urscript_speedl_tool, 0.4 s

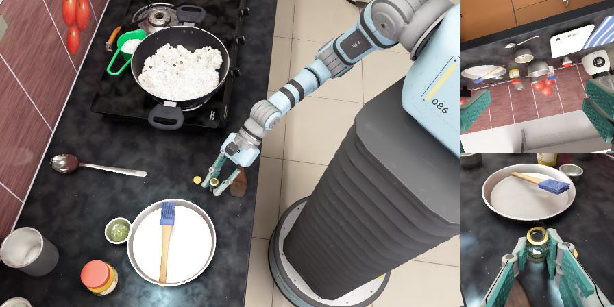R 0 949 423, -54 62 -57, -74 -3 67, 25. L 228 776 -77, -86 50 12, -25 -21 -94, 120. Camera 999, 4 88 48, 100 -4 0

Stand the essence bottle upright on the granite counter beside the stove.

speedl(in_tool([-0.025, -0.006, 0.018, -0.05, 0.03, 0.11]), a=5) # right
rq_move(255) # right
speedl(in_tool([0.000, 0.000, 0.000, 0.00, 0.00, 0.00]), a=5) # left
rq_move(0) # left
